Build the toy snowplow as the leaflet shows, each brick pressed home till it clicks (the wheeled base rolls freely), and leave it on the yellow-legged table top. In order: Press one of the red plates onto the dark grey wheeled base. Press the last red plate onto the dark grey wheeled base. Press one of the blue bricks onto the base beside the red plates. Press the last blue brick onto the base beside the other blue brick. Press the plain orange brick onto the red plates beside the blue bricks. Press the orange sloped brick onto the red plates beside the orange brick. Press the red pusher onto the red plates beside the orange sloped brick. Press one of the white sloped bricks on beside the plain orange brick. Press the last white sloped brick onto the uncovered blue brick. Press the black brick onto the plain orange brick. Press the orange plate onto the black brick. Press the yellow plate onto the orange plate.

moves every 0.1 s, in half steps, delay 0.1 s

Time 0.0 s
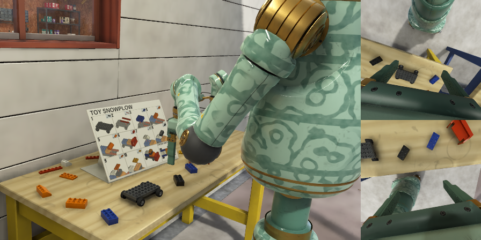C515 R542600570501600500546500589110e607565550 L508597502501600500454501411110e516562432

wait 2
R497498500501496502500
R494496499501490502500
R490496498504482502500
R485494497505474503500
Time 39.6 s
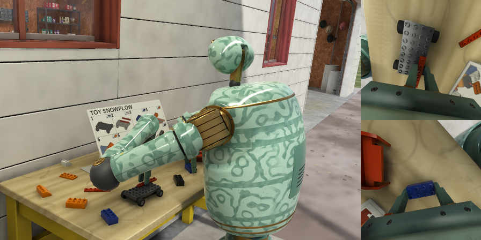C515 R523648603515599507539500408063e557588657 L477640543500600500419500559014e455604477

L499498498500500500513e504504499
L500486500e498496501
L496474501500502500512
L470468499501512502500
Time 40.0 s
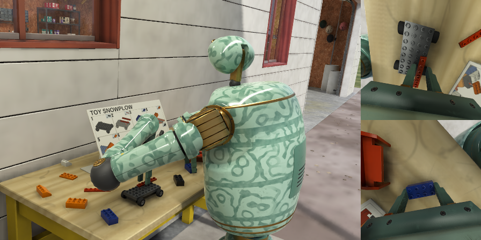C515 R523648603515599507539500408063e557588657 L477639543500600500419500559026e455603477

L440472493500522500500
L412484487500538500500e496488470
L392498485498550501500e503500472
L385508486498556501500e505506478
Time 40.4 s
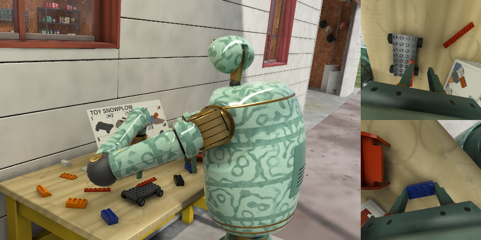C515 R523648603515599507539500408063e557588657 L466633542500600500430500571035e453599474

L385512486498558501500e507510489
L388516486500554500500e505510496
L397518489501548502500e506516508
L427530493500534503500
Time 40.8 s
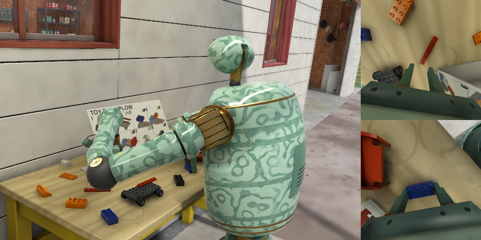C515 R523648603515599507539500408063e557588657 L442636540501600500463500593035e454601471

L459538495500520503500
L485534497
L496524498500502503500
L500512500
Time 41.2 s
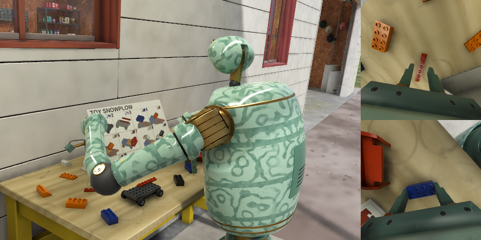C515 R523648603515599507539500408063e557588657 L431642538501600500480500598035e456606473

hold
hold
hold
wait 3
L501504502
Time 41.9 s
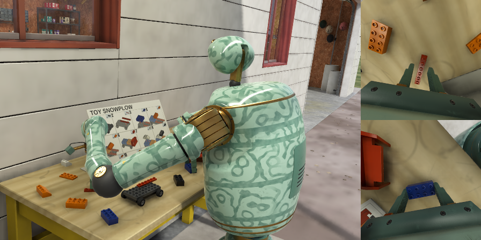C515 R523648603515599507539500408063e557588657 L431644538500600500480500598035e457607473

L501508504
L501512504
L501514502
L500514500
